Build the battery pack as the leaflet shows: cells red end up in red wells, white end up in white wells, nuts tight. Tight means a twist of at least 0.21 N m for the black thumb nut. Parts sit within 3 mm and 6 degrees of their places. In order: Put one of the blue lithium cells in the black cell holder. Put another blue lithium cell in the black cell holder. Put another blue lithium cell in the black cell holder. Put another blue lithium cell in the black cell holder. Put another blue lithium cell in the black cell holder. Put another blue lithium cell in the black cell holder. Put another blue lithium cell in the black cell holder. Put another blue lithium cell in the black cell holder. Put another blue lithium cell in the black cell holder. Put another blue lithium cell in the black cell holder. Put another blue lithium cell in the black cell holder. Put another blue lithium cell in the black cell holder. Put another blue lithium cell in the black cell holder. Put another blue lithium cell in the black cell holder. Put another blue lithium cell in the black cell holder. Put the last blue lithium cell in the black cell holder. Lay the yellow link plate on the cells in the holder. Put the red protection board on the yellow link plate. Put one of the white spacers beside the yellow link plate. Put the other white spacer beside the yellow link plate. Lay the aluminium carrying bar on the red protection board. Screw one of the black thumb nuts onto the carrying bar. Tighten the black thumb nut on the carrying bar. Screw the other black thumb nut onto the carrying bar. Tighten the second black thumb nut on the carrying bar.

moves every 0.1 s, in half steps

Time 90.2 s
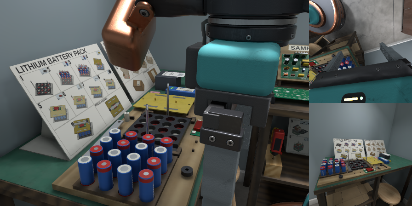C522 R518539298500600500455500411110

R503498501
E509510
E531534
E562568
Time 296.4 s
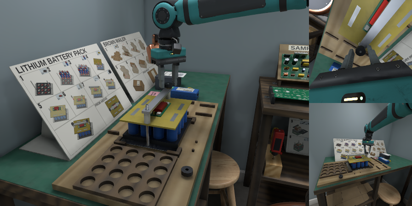C522 R512567452500600500411500454040

hold
hold
R501476498
R502458496
R503452477500492500500
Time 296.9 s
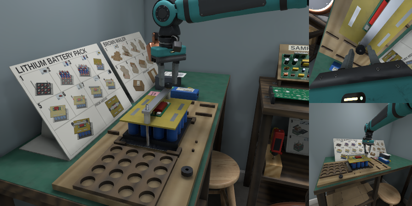C522 R512564452500600500411500454040

R506466454500484500500
R508490421500472500500
R512512394500462500500
R514524379500456500500
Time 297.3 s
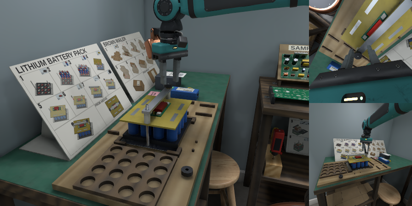C522 R513561444500600500417500445040

R514530373500454500500
R514530372500454500500
R512530372499454501500
R514530372499454501500
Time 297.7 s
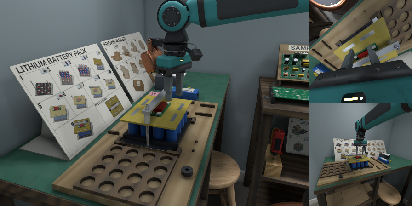C522 R515567420500600501437501423040

R514532372498454501500
R515532372498454501500
R513532372497454499500
R512532372497454499500
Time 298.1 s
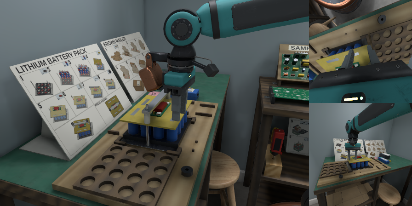C522 R517573398500600501460501408040

R513536374498454501500
R512550385500458500500
R511562399498464501500
R507566429498474500500
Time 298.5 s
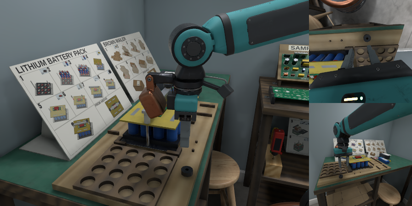C522 R519579380500600501482501402040

R505560457
R504540481498494500500
R501520494
hold
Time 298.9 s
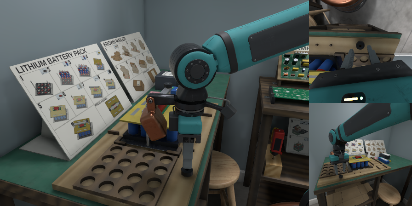C522 R520589373500600500491500400040

hold
R502498500
hold
R504508500
R504526500
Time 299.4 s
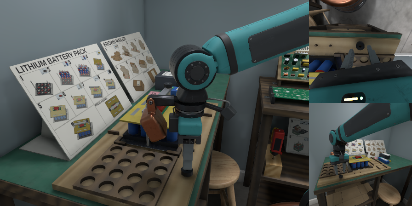C522 R520590373500600500491500400040

R504542500
R502546500
R502538502
hold
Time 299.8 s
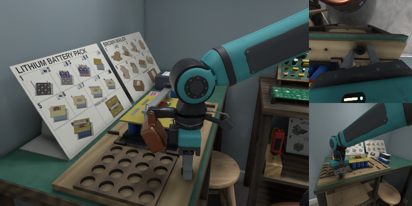C522 R520597373500600500491500400040

hold
hold
R502498500500500500479
hold
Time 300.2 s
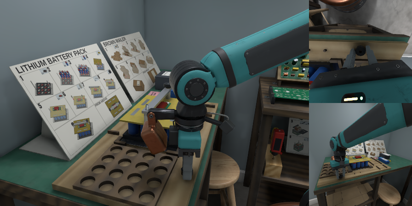C522 R520598373500600500491500400032

hold
hold
R502486500
R502466500
R502444500
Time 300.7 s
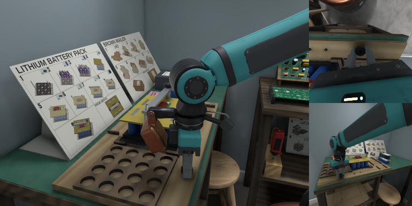C522 R520597373500600500491500400028

R500428502500498500500
R493410511500494500500
R484394526500488500500
R470388545500480500500
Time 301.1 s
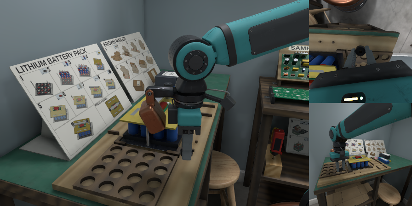C522 R518582375500600500494500400028

R454396563500472500500
R441412580502464500500
R431426591502458500500
R428436598502454500500
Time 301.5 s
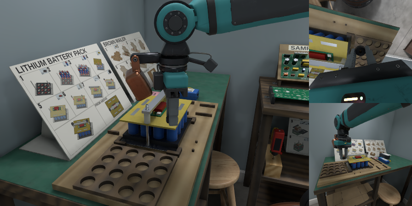C522 R511568385500600500509500400028

R425440599500454500500
R433454591500458500500
R447472573502466501500
R466490550502454501500
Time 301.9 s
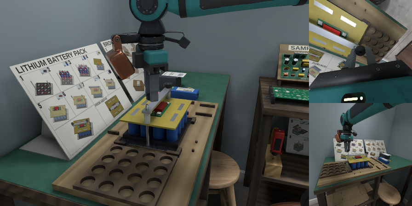C522 R497558402500600499537499407028

R483496526502424501500
R496498509500396500500
R502498501500378500500
R503498500500372500500
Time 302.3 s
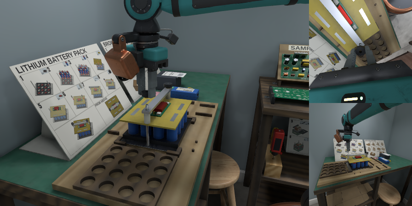C522 R495558405500600500579500438028

R503498500500372500500
R502498499500372500500
R502498499500372500500
R502498500500370498500
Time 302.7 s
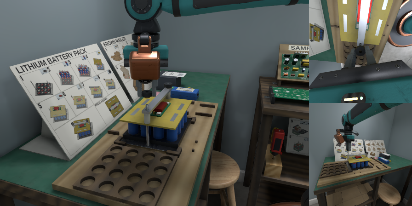C522 R495558405500600500600500499028

R502498500500370498500
R502498501500370500500
R502498501500370500500
R503498500500392500500
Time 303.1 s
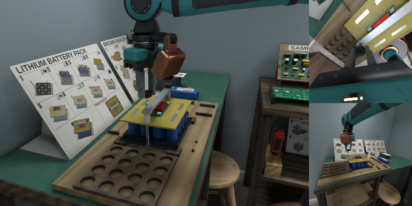C522 R495558405500600500566500575028

R502498499500434500500
hold
R502498499500492500500
hold
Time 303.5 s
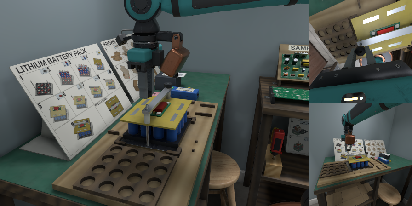C522 R495558405500600500541500591028

hold
hold
R503502501
R503506501
R503510501
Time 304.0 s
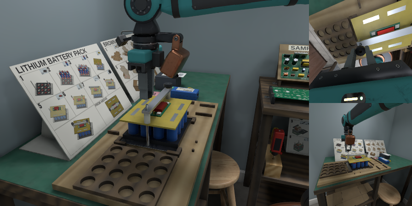C522 R495559405500600500541500591028

R502512499
R502512499
R502512499
R503510501501500502500
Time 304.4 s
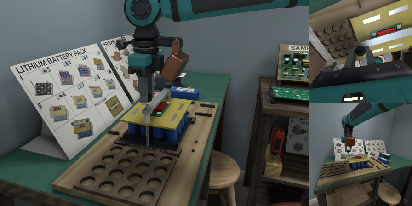C522 R495562405500600500541500591028

R503510501
R503510501
R502512499
R502512499
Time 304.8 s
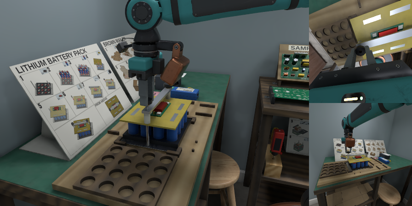C522 R495564405499600500541500591028

R502512499
R503512501
R503512501
hold
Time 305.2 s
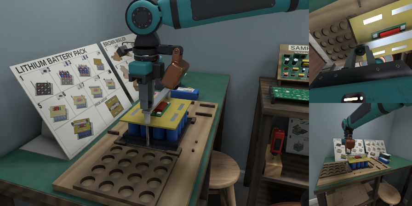C522 R495566405500600500541500591028

hold
hold
R502502499500544500500
R502502499500592500500
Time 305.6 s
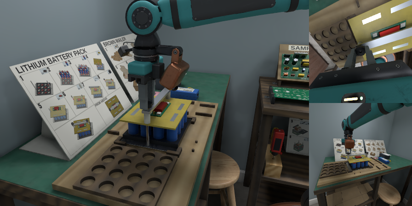C522 R495566405499600500552500586027

R500500500500628500500
R500500500500638500500
R501500501499640501500
R502500501499642502500
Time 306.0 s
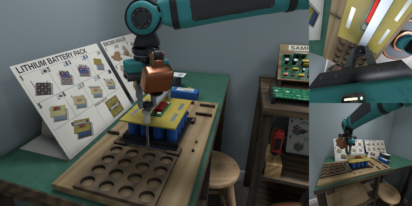C522 R495566405500600500597500523027

R502500501499642502500
R502500502500644502500
R500500502500642502500
R501500502501642502500
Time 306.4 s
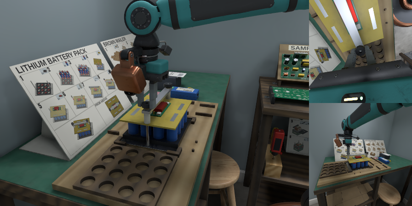C522 R495566405500600500583500444027

R501500502501642502500
R501500502500644503500
R502500501500644503500
R502500501501642503500
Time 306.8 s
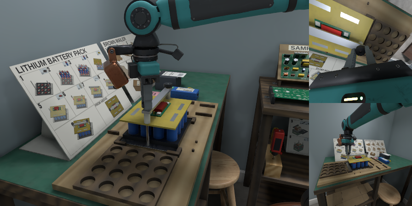C522 R495566405500600500514500401027

R501500502501642502500
R502500502502642502500
R502500502500644502500
R503500501501642502500
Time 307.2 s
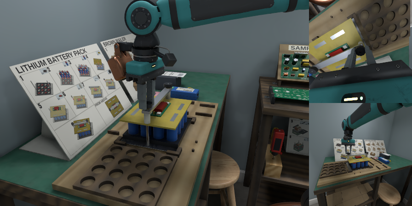C522 R495566405500600500445500416027

R503500501501642502500
R503500500500642500500
R503500499500644500500
R502500501500644500500
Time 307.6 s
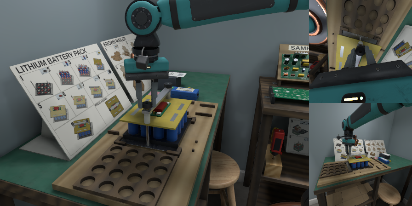C522 R495566405500600500400500495027

R502500500500642500500
R502498500500642500500
R502498499500642500500
R502498499500642500500
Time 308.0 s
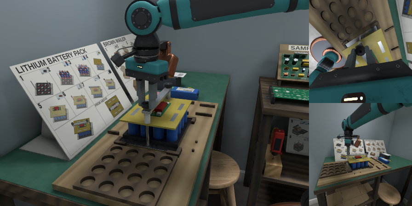C522 R495566405500600500429500570027

R503498500500642500500
R503498500499634502500
R502498501499596502500
hold
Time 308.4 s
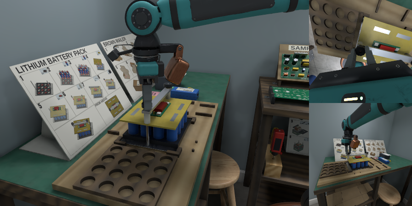C522 R495566405500600500490500600027

R502498500
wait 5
R502498502
hold
hold
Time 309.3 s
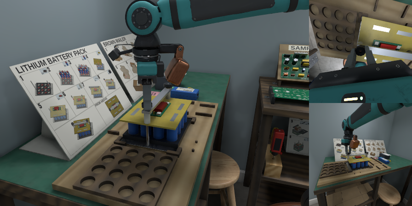C522 R495566405500600500494500600027

R502498502502502500510
R502498502502502500509
hold
hold
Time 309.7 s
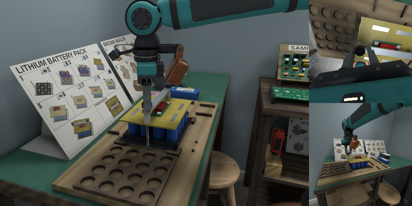C522 R495566406500600500495500600037

R504498500500474500500
R504498500500430500500
R502498500500390500500
R502498500500366500500
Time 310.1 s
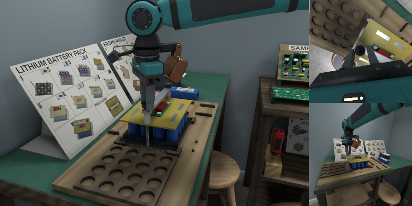C522 R495567406500600500455500589036

R503498499500360500500
R503498499500358500500
R503496500500358500500
R502496499500358500500
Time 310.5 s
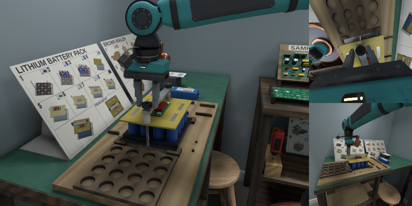C522 R495566406500600500404500526036

R502498499502358499500
R502498500502358500500
R502498500500358500500
R502496501500358500500
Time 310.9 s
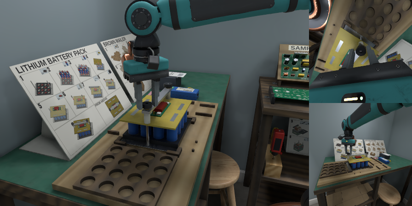C522 R495566405500600501411501455036

R502496501500358500500
R503498500500356500500
R503498500500356500500
R503498501500358500500
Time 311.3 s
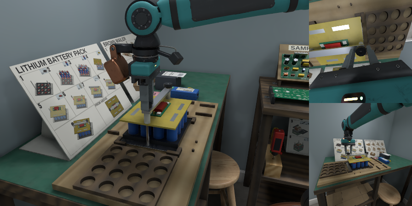C522 R495566405500600501484501401036

R502496499500358500500
R502498500500358500500
R502498500500358500500
R502498501500358500500
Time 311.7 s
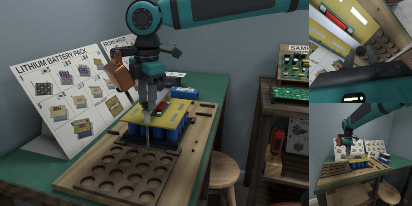C522 R495566406499600501563501422036

R502496501498358499500
R503498500499358499500
R503498501501358497500
R502498499502358499500
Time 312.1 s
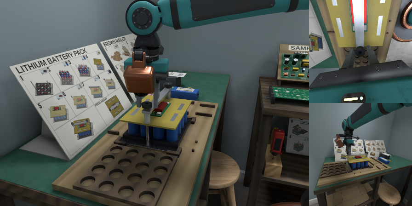C522 R495566406500600500600500494036

R502496500500358500500
R502496500500358500500
R502498501500382500500
R502498501500426500500
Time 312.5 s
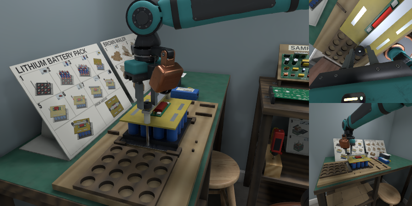C522 R495566406499600500576500565036

hold
hold
R501498499500500500481
hold
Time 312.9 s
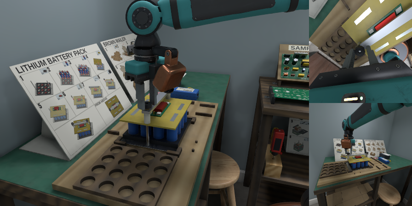C522 R495566405499600500571500571028

hold
hold
R504498501501524499500
R504498501500570500500
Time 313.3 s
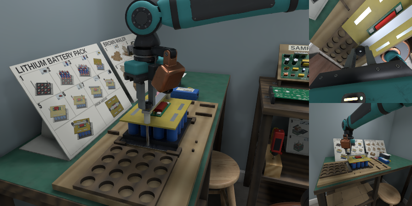C522 R495566405499600500575500566027

R504498501500610500500
R504498501500634500500
R504498502500642500500
R504498501500644500500
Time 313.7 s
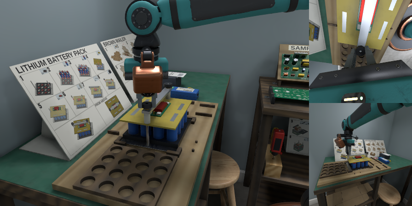C522 R495566405500600500600500496027

R504498502500644500500
R504498501500644500500
R504498500500644500500
R504498502498644501500
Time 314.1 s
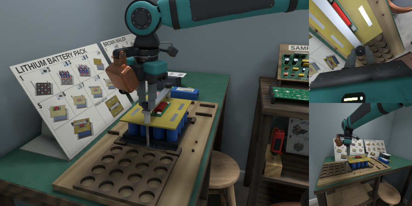C522 R495566405500600500564500423027

R504498501499644501500
R503498502499644502500
R504498501499644502500
R504498503500644502500
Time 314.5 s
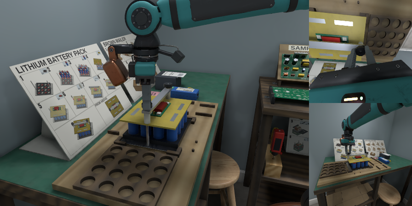C522 R495566405500600500486500401027

R504498502500644502500
R502498501500644500500
R504498503500644500500
R504498502500644500500
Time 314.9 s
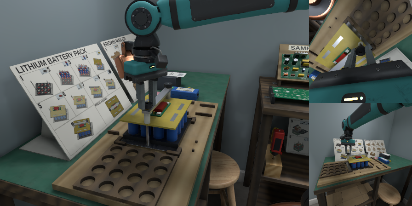C522 R495566405500600500417500444027

R503498503502644501500
R504498502500644500500
R503498503499644502500
R504498502500644502500
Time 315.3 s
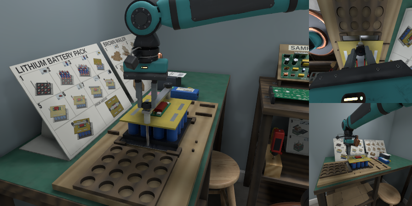C522 R495566405500600500403500524027

R505498503500644502500
R505498502500644500500
R504498502500644500500
R504498501500644500500
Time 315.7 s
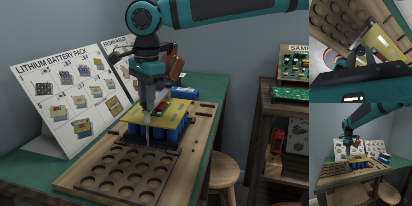C522 R495567405500600500453500588027

R505498503500618500500
R506498502500574500500
hold
hold
